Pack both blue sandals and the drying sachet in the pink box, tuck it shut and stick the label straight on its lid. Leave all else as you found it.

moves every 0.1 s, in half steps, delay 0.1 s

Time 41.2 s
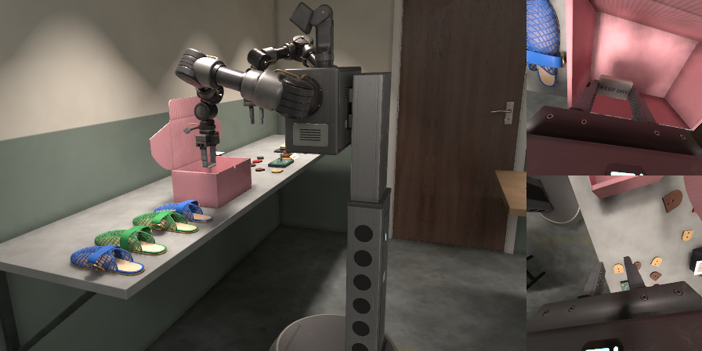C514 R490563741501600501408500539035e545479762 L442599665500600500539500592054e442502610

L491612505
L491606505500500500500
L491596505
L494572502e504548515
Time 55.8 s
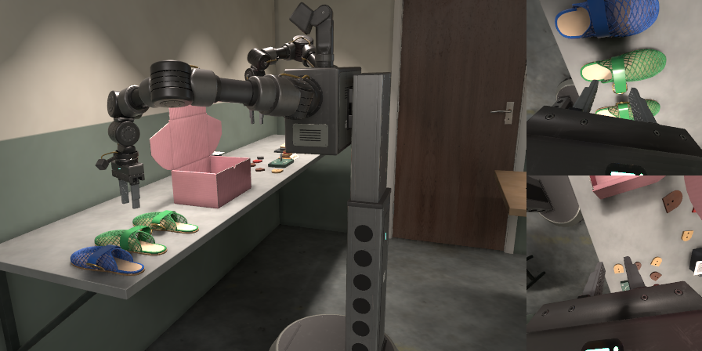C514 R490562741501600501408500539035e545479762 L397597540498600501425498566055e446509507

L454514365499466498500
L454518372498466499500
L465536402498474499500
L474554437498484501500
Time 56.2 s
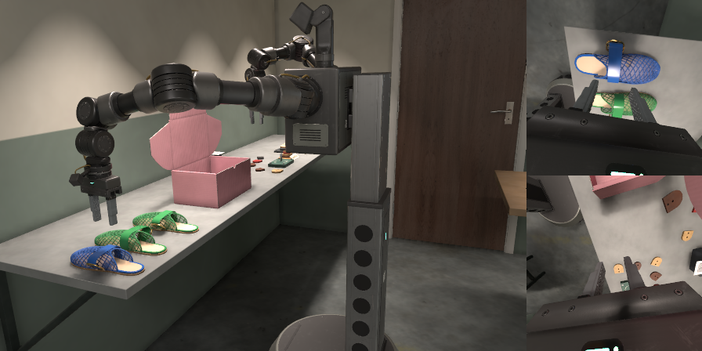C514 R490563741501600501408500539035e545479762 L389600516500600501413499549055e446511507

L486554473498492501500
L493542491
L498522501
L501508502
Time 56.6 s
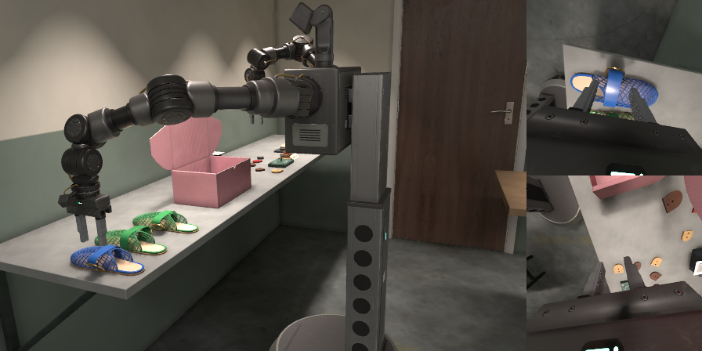C514 R490563741501600501408500539035e545479762 L385611507500600500409500541055e443519511

hold
hold
hold
L500518500e501524502
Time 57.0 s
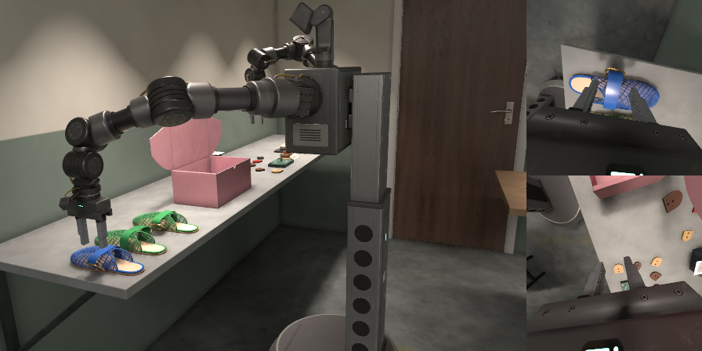C514 R490563741501600501408500539035e545479762 L385611507500600500409500541055e443519511

L501536498e499536502
L503544495
L500540500
L501534502
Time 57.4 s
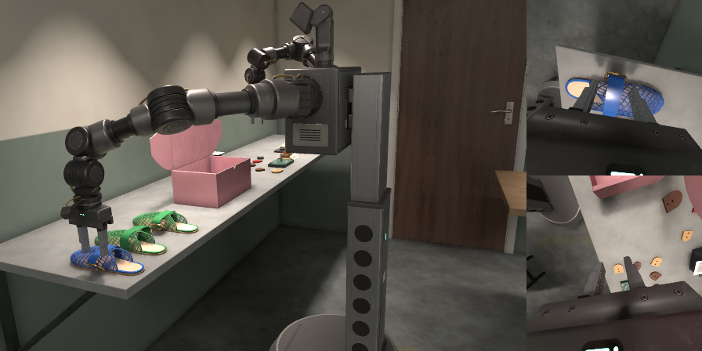C514 R490562741501600501408500539035e545479762 L385619507500600500409500541055e442525512

L501526502
L500514500
hold
hold
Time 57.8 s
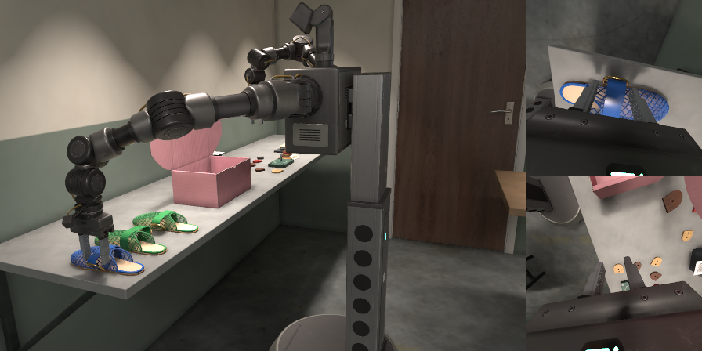C514 R490563741501600501408500539035e545479762 L385622507500600500409500541055e442527512

L500500500500500500497
hold
L500500500500500500497
hold
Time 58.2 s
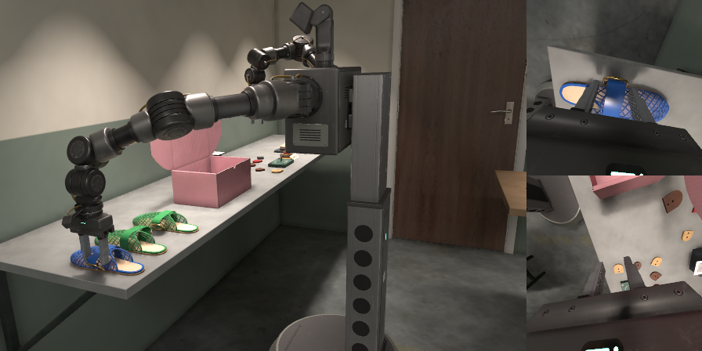C514 R490563741501600501408500539035e545479762 L385622507500600500409500541049e442527512

L500500500500500500497
hold
L500500500500500500497
hold
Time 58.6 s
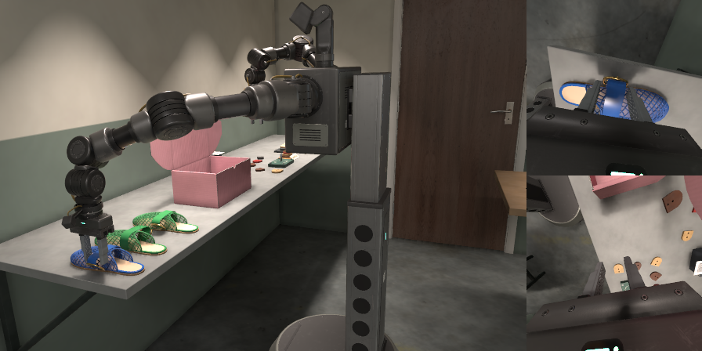C514 R490563741501600501408500539035e545479762 L385623507500600500409500541043e442527513

L500498500500500500497
hold
L500500500500500500497
hold
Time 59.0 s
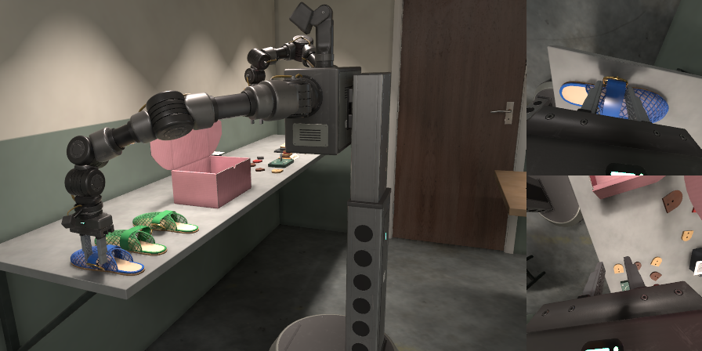C514 R490563741501600501408500539035e545479762 L385622507500600500409500541037e442527513

L502500501500500500497
hold
L500498500500500500497
hold
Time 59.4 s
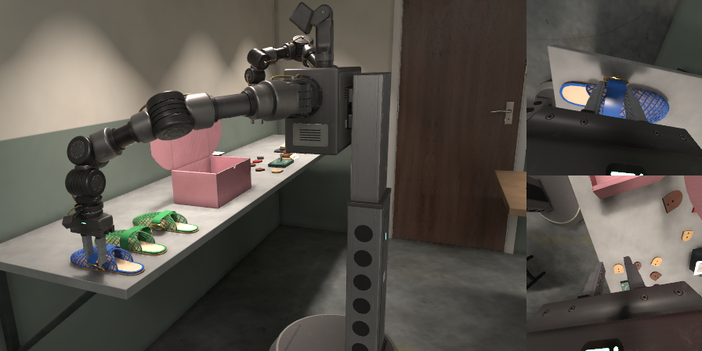C514 R490563741501600501408500539035e545479762 L386622507500600500409500541031e442527512

L500500500500500500497
hold
L500500500500500500497
hold
L500498500500500500497
L502486499500500500497
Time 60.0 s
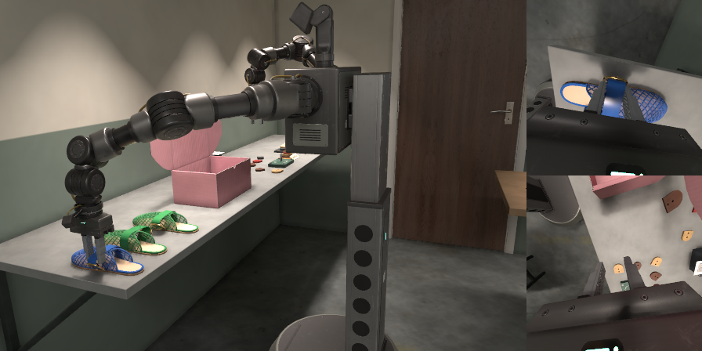C514 R490563741501600501408500539035e545479762 L385622507500600500409500541030e442527513

L502470499500500500497
L509444495500500500497
L517420493500500500497
L525400491501500502497
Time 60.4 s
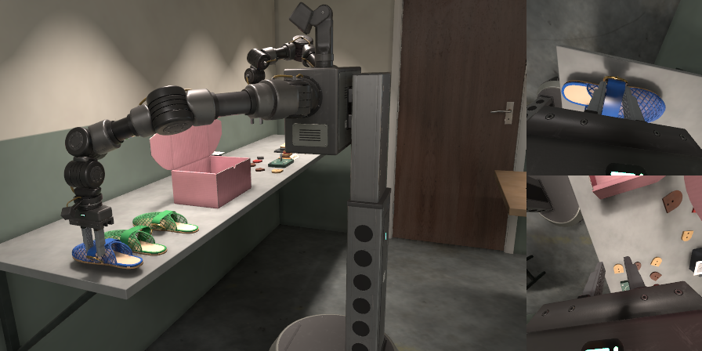C514 R489563741501600501408500539035e545479762 L387612506500600499409501541029e444521508

L531394498502502501497
L539402527502508501497
L544416562502514501497e536454465
L548442597501518502497e525464479
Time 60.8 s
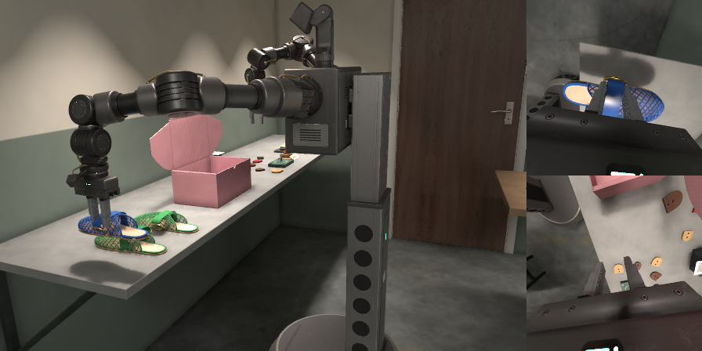C514 R490562741501600501408500539035e545479762 L393595509499600500410499544028e451514501

L548464620501522502497e512472492
L548476630503524503497e500474506
L547478634503526503497e487474520
L549478632503524503497e479474531
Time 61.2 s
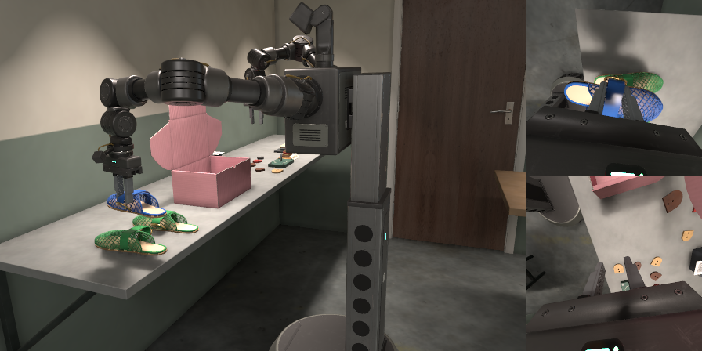C514 R490563741501600501408500540035e545479762 L404587536496600501420496559027e454506499

L547476634503524503497e471470543
L547476634503524503497e468454557
L548476636503526503497e463450570
L550478636501526504497
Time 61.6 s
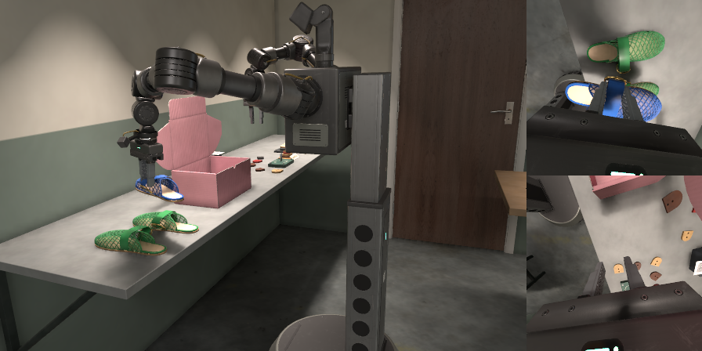C514 R490563741501600501408500539035e545479762 L413582562493600502431493572026e447498510

L549478634501526504497
L547480632501526504497
L546484637501530504497e461466608
L542488636502534506497e468468617
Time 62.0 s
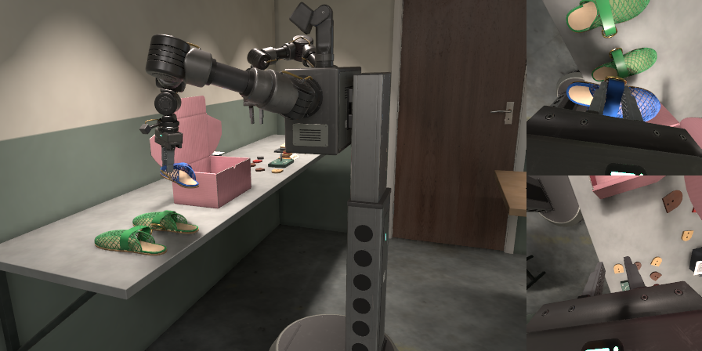C514 R490562741501600501408500539035e545479762 L422578589489599504446491584026e439491530

L540490636500536508497e474472623
L538494637501538510497e482476630
L535496635499542511497
L536496637499544513497
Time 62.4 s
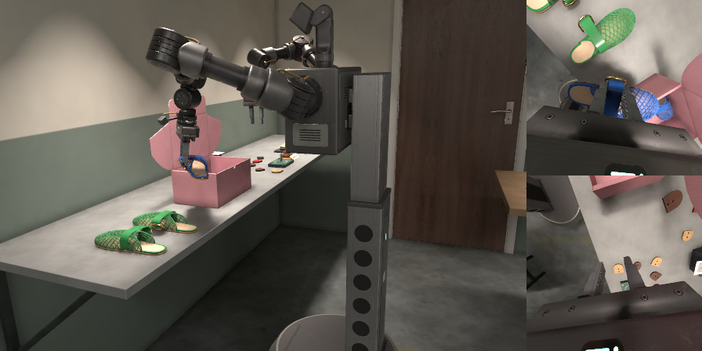C514 R490563741501600501408500539035e545479761 L430577616484598506472489595025e435485556

L536498637497544513497
L533498634497542513497
L533498634497542513497e529492633
L533498636495542514497e541492632
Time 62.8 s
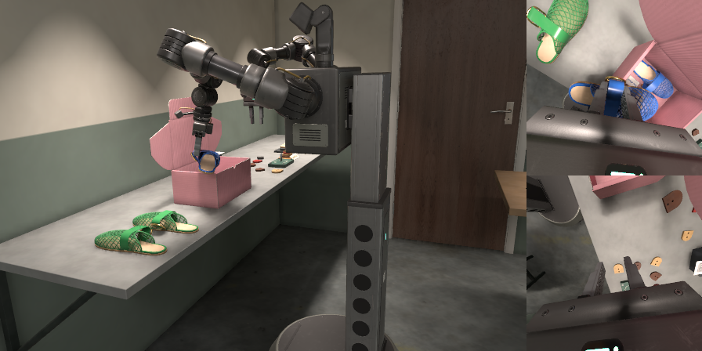C514 R490563741501600501408500539035e545479762 L436577644477597509503491600025e438484585

L532498632494542514497e547496626
L532496624495540514497e552502614
L528496610495534514497
L522498585497526511497
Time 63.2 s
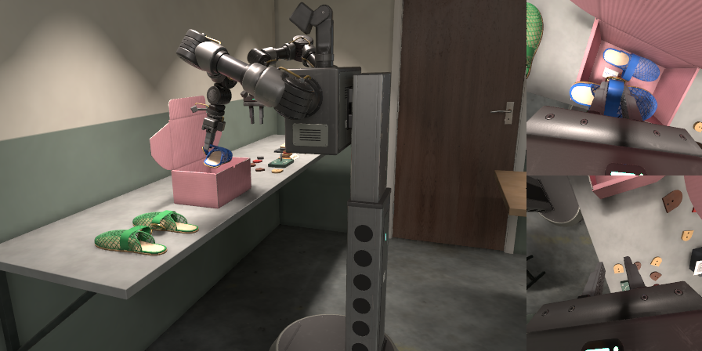C514 R490563742501600501408500539035e545479761 L442576667471595512528496596024e446484604

L515498562498520507497
L507498531499512504497
L500498508501504502497
L498498499502500499497
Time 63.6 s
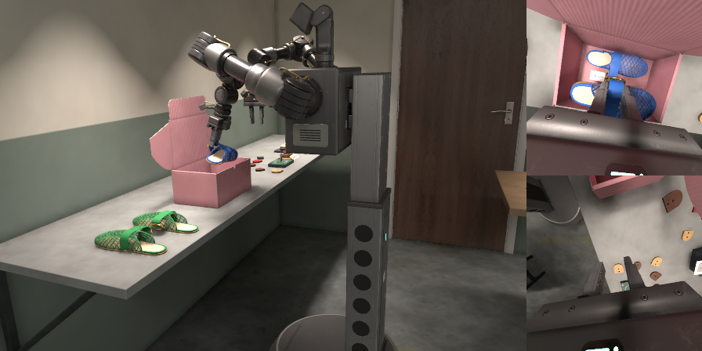C514 R490563741501600501408500539035e545479761 L445576678468594513539500592024e453485616

L499498498502500499497
L500498500500500500497
L500498500500500500497
L502512499500500500497
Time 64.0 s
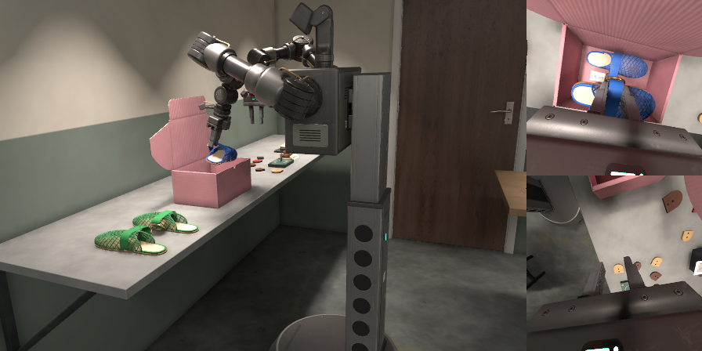C514 R490563741501600501408500539035e545479761 L445576678468594514539500592023e453485616

L501536498502500499497
L501564498501500502497
L499586498501498502497
L502600499501498502497
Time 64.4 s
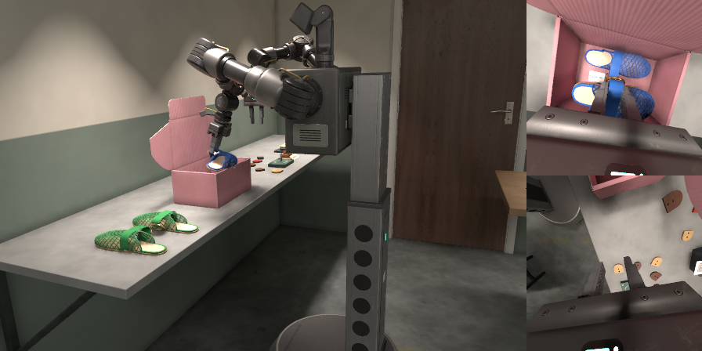C514 R490562741501600501408500540035e545479762 L445585678467593514539500592023e452489617

L502602499503500503497e494570524
L504592499503500503497e495568520
L502566499501500502497e489564507
L501546498500500500497e490552503
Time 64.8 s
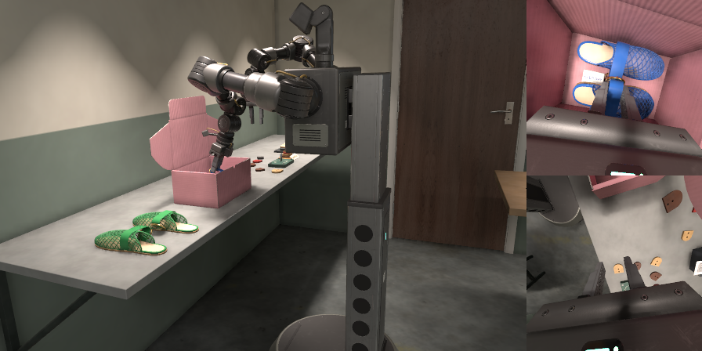C514 R490563741501600501408500539035e545479762 L445606678465593514538500592022e450507622

L501534498500500500497e494536500
L501522498500500500497
L502510499500500500497
L500502500500500500528
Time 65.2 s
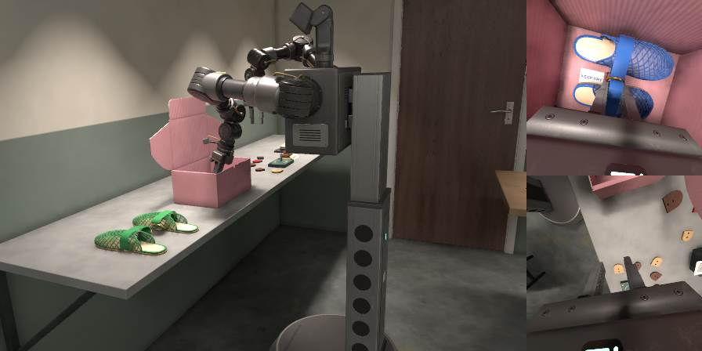C514 R490563741501600501408500539035e545479762 L445611678465593514538500592022e449512623

hold
hold
hold
hold
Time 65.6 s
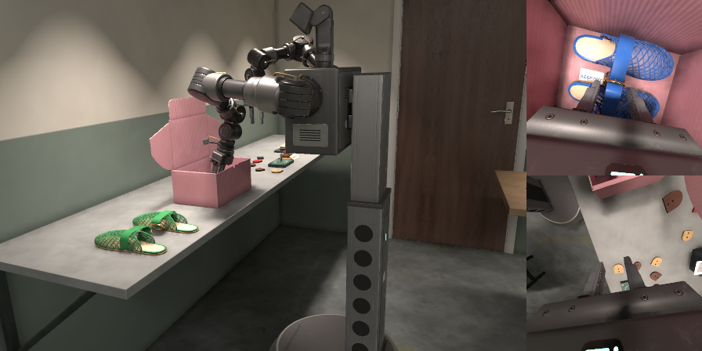C514 R490563741501600501408500539035e545479762 L445612678465593514538500592050e449513623

hold
hold
hold
L500500500
R486494502 L504490499
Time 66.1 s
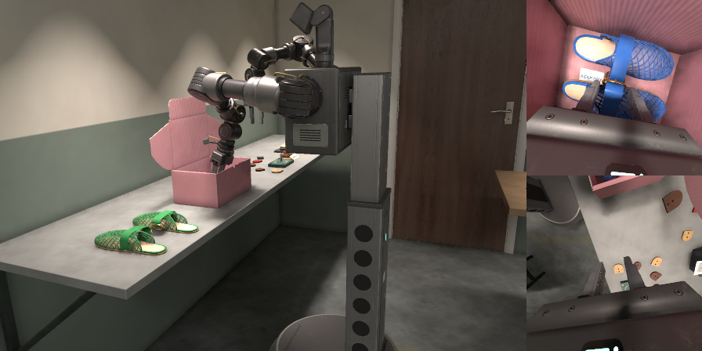C514 R490563741501600501408500539035e545479762 L445612678465593514538500592050e449513623

R461482509 L513468494
R431468515 L520442490
R401456519e428460441 L527422486
R386450523e413458425 L530406479499504498485
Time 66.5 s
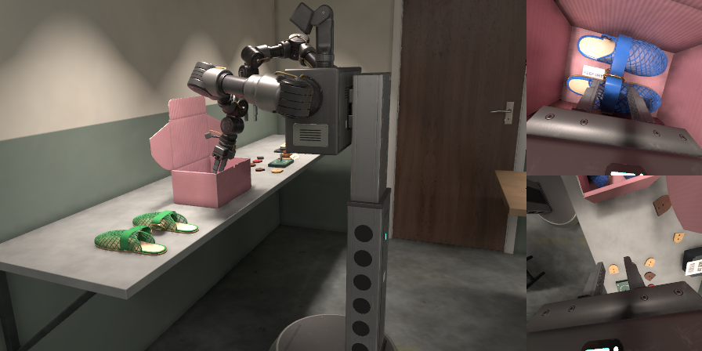C514 R477557744501600501408501540035e536475755 L449601677465593514538500592050e449505621

R378446525e402470415 L525394470496510499500
R382456524 L506396455489522497500
R387476527 L479404433480540495500
R404504527 L454418417476554494500
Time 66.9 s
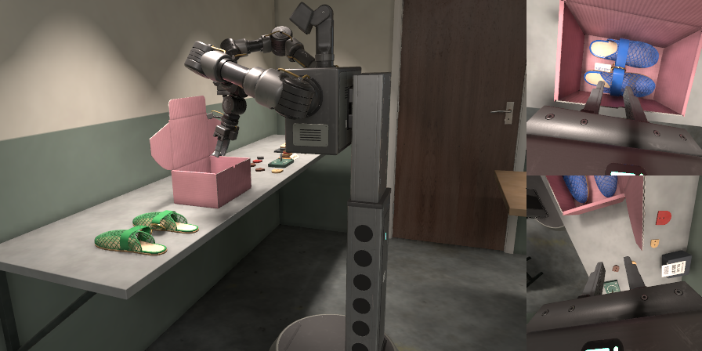C514 R456549749501600501408501540035e520471742 L452583670468594513548504587035e449492616

R433526519 L440426411475562492500
R463532510 L437428407475564490500e478442382
R489520507 L441430408476564490500e488446387
L439430415479566491500
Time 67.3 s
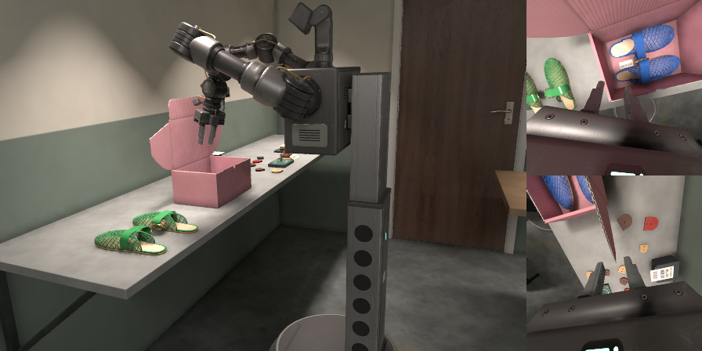C514 R444553752501600501408501539035e505479731 L439568651478597509581513557035e443479593

L429432422481568491500
L413436433482570488500
L399444449484570486500
L387452467484570486500
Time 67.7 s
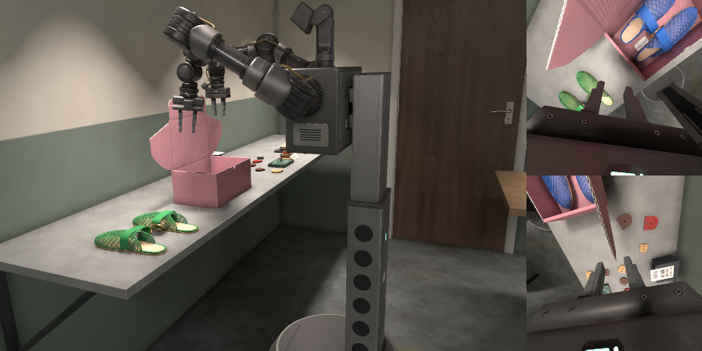C514 R444553752501600501408500539035e505479731 L421553635490599504599510506035e444470574

L381460481486568487500
R501500502500498500500 L393476494491560490500
L412504504494544493500
L436526507497526497500
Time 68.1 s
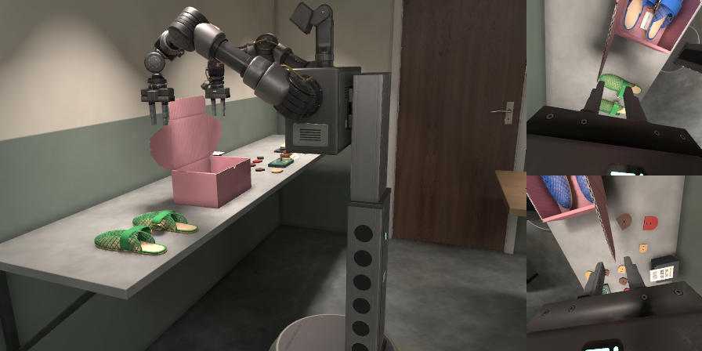C514 R444553753501600501408500539035e505479731 L400548633499600499594500466035e446472588

L458536505
L478528504
L494514502
L501504502
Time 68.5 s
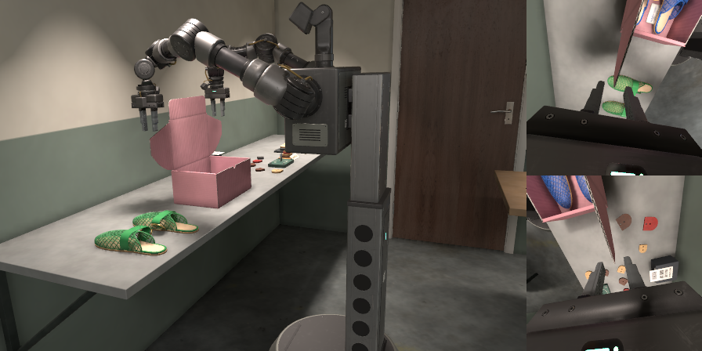C514 R444553752501600502408500539035e505479731 L394553634500600499592499461035e445477594

hold
hold
R501514502 L500514500
R502530501 L499528498
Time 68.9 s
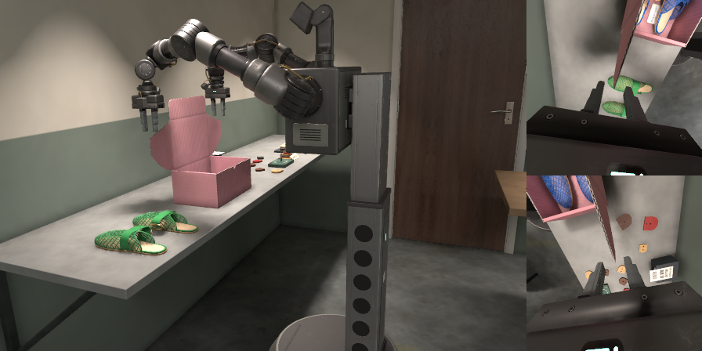C514 R444553752501600502408500539035e505479731 L394553634500600499592500461035e445477594

R502540501 L502540499
R502542501 L504542501498500501500
R502542501 L504540499
R502536501 L502534499
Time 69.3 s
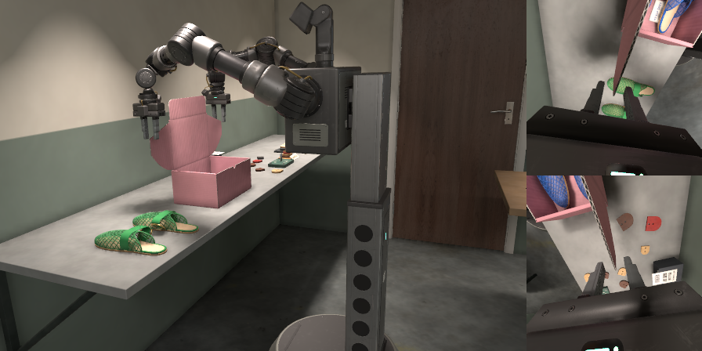C514 R445561753501600502408500539035e505482735 L394561634499600498592500461035e442480592

R502522499 L502522499
hold
hold
R502498499500502500465 L501498498500500500465
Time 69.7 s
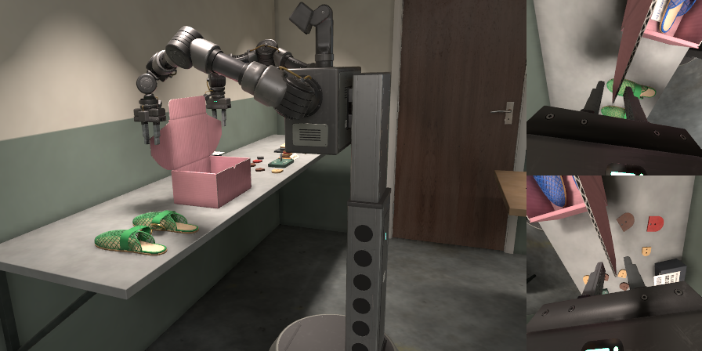C514 R445565753501600501408500539035e506485737 L395565634499600498592500461035e441483591

L500498500
hold
hold
R500500500
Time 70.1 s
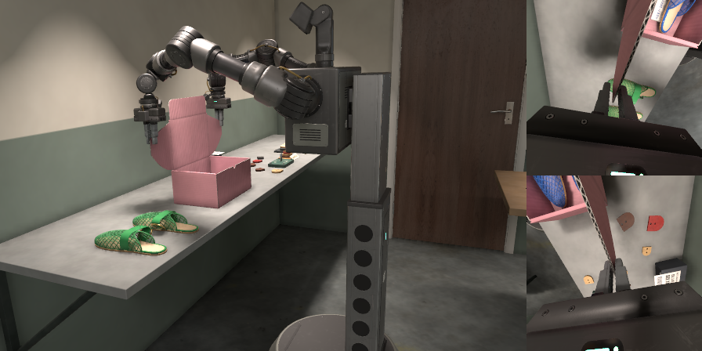C514 R445565753501600501408500539003e506485737 L395565634499600498592500461003e441483592

hold
hold
hold
R509500495502510499500 L511500495500490500500
R520500488502522499500 L523500492500478500500
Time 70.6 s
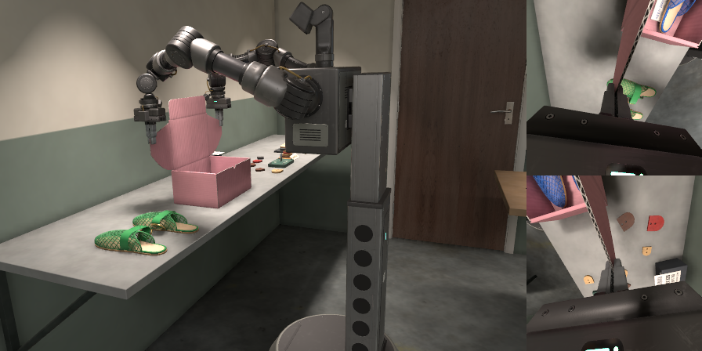C514 R445565753501600501408500540002e505485737 L395565634499600498592500461002e441483591

R532500481502534499500 L537500490500464500500e489500461
R538500473500542500500 L545500490500456500500
R540500466500550500500 L552500492502450499500
R539500460500554500500 L555500497501446498500e495494466
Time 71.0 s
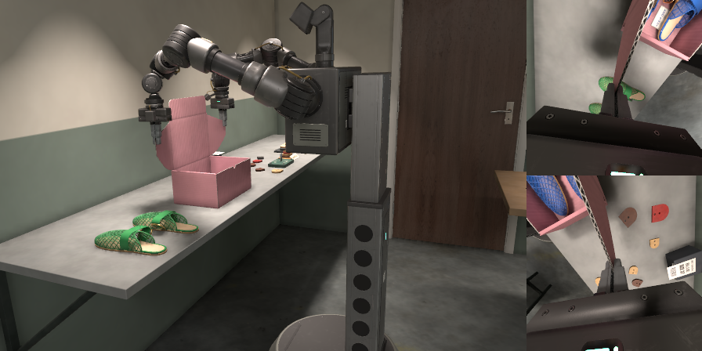C514 R452565749501600502421499562002e513483744 L402565632499600498599501487002e438482582

R535500455500556500500e528490519 L557500505501444498500e500490479
R530500452498556501500e522488511 L557500511501444498500e503490487
R527500449498556501500e516488506 L556500516501444498500e505488496
R523500448500556500500e510486499 L555500520501444498500e507490502
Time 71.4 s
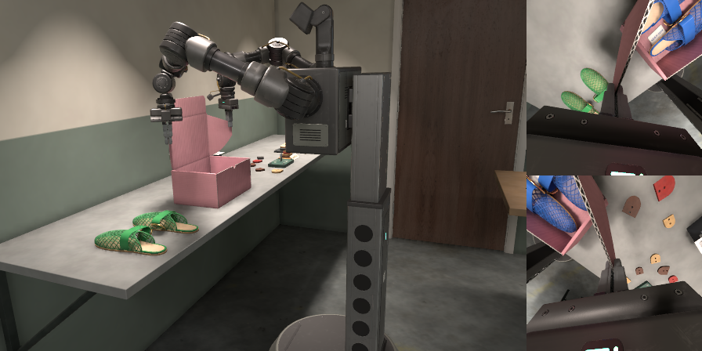C514 R459565740501600502451499587002e518481747 L413565632500600498596501526002e439480579

R518500445500556500500e503490497 L553500525500444500500
R514500444500556500500e497498497 L550500530500446500500e504496515
R507500444500554500500e492498492 L544500533501446498500e508492523
R504500445500554500500e489488482 L544500538502446499500
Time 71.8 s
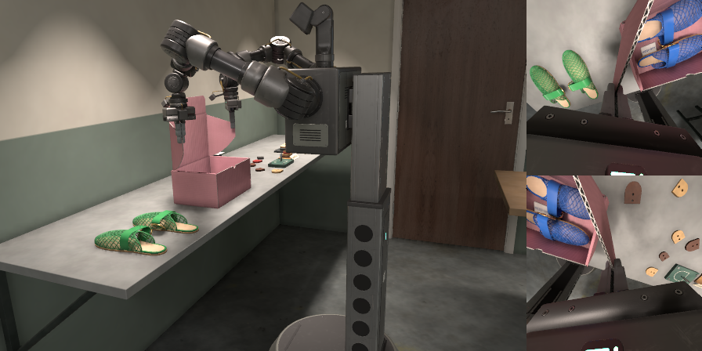C514 R462565729501600501489499599002e518480747 L424565638500600498579501562002e440478582

R497500445500554500500e484490480 L540500541502446499500
R495504443501556504500e484500486 L539504543503446503500
R499514444503552512500e491510498 L540514541507450511500
R508526448506546523500e500514508 L544526531512456520500
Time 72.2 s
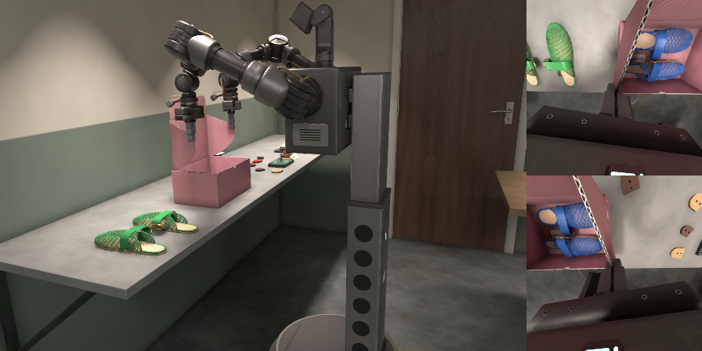C514 R462566718500600501527499596002e516480744 L432566646499600500549501587002e441480587

R526542460512528534500 L547542512517472531500
R538556471516514541500 L546556495519486540500
R539560483518502543500 L539562485520498542500
R533560491517498539500 L531560483517504539500e510510545
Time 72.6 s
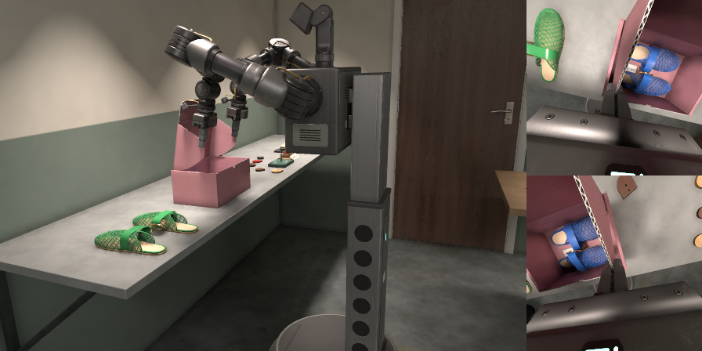C514 R466573711478597509544501590003e517483747 L440573648478597509534499594002e440483588

R524548496514496529500 L519550486510504530500e522498558
R516534498511496518500 L514536490508502521500e521500552
R508518498506498507500 L509520493e509506526
L503508497501500502500e502504508
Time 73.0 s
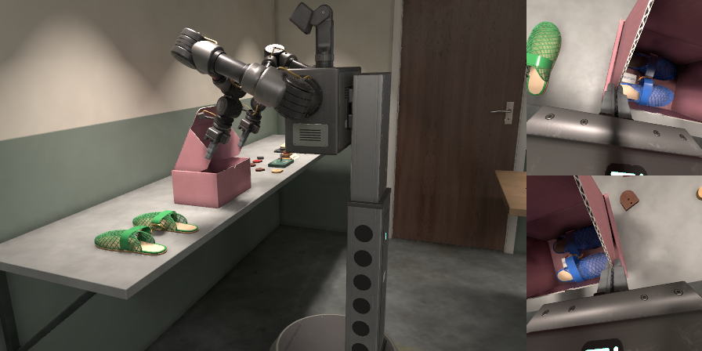C514 R471584710455587518541502591002e511490746 L445583645455587519536499593002e444484600

Le498502499
hold
hold
L500500500500500500500
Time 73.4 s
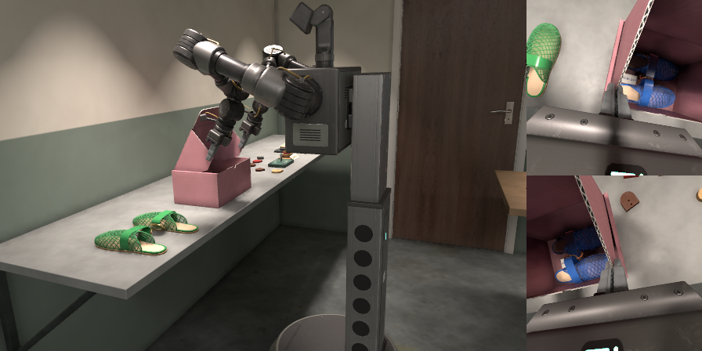C514 R471584709455587519541502591002e511490746 L445584645454587519536499593002e444484600

hold
hold
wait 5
L500500500500500500533
hold
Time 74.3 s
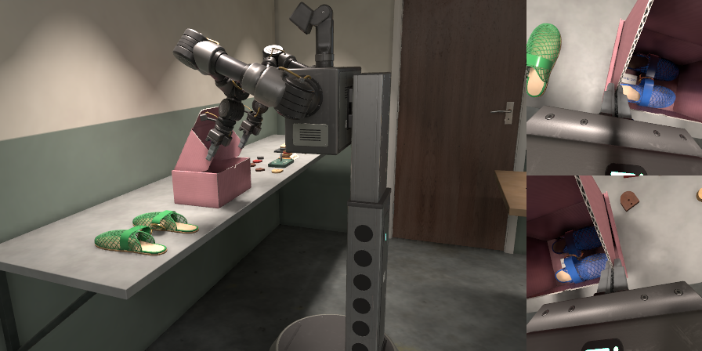C514 R471584709455587518541502591002e511490746 L445584645454587518536499593002e444484600

hold
hold
hold
hold
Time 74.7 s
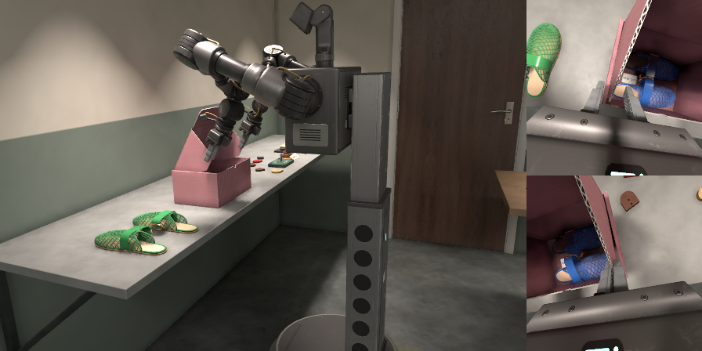C514 R471584709455587518541502591002e511490746 L445584645454587518536499593035e444484600

L501496498
L509484495501500498500
L514468492503496495515
L514448482506488490500
L508436469508474483500
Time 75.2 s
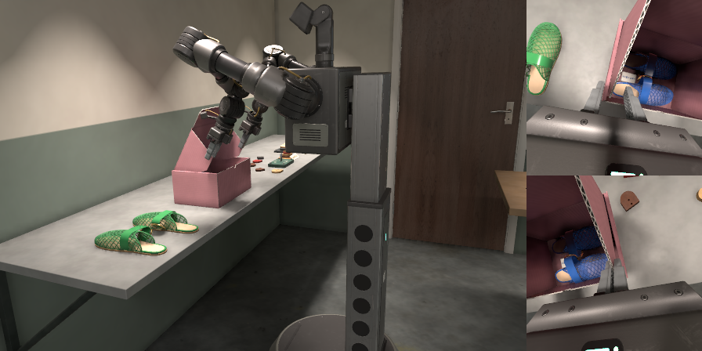C514 R471584709455587518541502591002e511490746 L447579644456588519534497594039e445479596

L495426452511452474500
L483420438515434465500
L473418439518424460500e499460368
L468418453518422460520
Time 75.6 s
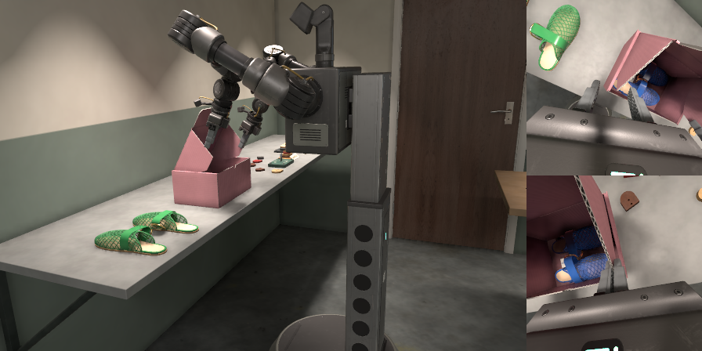C514 R471584709455587518541502591002e511490746 L446566636465593514505487599050e444471580

L464420483520426459500
L458420514523426456500
L450422543527430453500
L445424565526432451500
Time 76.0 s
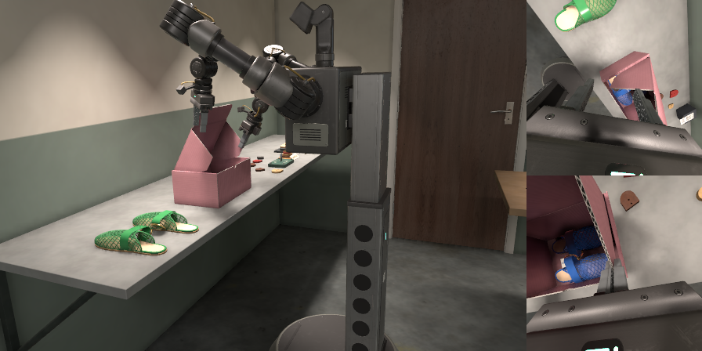C514 R472584709455588518541502591002e511490746 L439550631487598515449480584070e444468561

L446426581522436452500
L455430593518442453500
L474446609513458465500
L495466624508474477500e514500612
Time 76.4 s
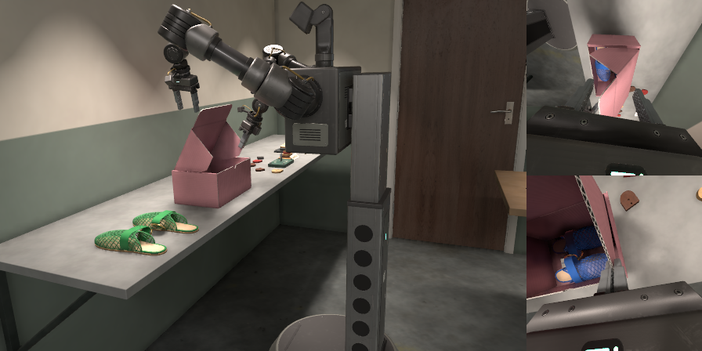C514 R472584709455588519541502591002e511489746 L428533649512594532411496545070e442471570

L511482630
L519494630
L524508624501500502500
L519524607
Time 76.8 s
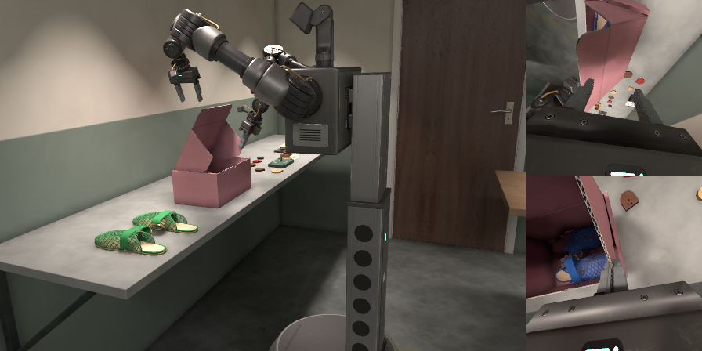C514 R472584709455588519541502591002e511489746 L429529672516592534408502539070e447471590

L512544567
L504558530
L499554504
R499502498500502500500 L498540499
